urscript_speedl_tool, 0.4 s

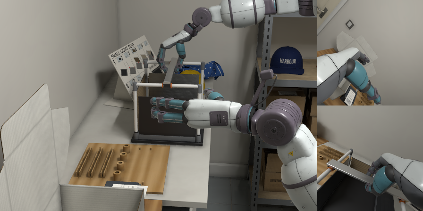R 47 626 1922, -5 99 -14, -99 -3 14, 23, tips 22 36 153, 34 78 154, 9 79 154. L 56 426 1070, -41 9 91, 91 -6 42, 119, tips 21 14 152, 30 -130 154, 6 -130 154. Base. Camera 1685, 0 38 92, 100 1 0

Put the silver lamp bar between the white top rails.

speedl(in_tool([-0.001, 0.002, 0.009, 0.05, 0.01, 0.01]), a=5) # right
rq_move(238) # right
set_thumb([0.000, 0.000, 0.000]) # right
set_index([0.000, 0.000, 0.000]) # right
set_middle([0.000, 0.000, 0.000]) # right
speedl(in_tool([0.000, 0.000, 0.000, 0.00, 0.00, 0.00]), a=5) # left
rq_move(0) # left
set_thumb([0.000, 0.000, 0.000]) # left
set_index([0.000, 0.000, 0.000]) # left
set_middle([0.000, 0.000, 0.000]) # left
set_base([0.000, 0.000, 0.000])
